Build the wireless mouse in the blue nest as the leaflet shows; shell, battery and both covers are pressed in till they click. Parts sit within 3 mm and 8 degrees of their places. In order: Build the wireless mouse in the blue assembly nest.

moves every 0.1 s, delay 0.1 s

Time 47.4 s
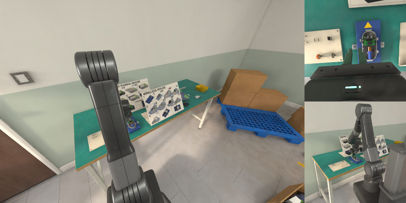C535 R442656400482594528583500555018e462526329 E480534

R455499494
R455500494
R458504494
R464507495
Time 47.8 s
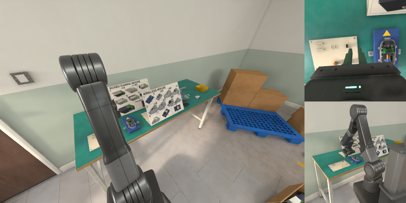C535 R422657398482594528583500555018e452528327 E480534

R479504497
hold
R501499500
hold
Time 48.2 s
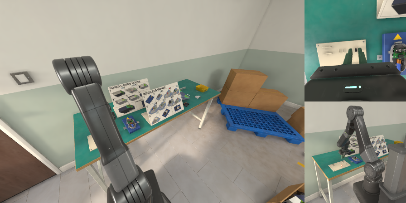C535 R414659397482594528583500555018e446530328 E480534

hold
hold
hold
R502499499
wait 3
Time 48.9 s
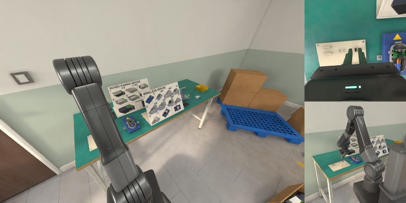C535 R415659397481594528583500555018e447530328 E480534

R501510500
R500521500
R500521500
R501515499
